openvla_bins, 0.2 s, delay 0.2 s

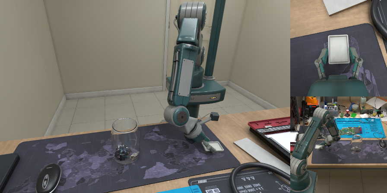R 252 188 679, 72 62 33, 5 42 -90, 49. Camera 1232, 0 -90 -44

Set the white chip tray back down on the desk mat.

128 128 128 128 128 128 232
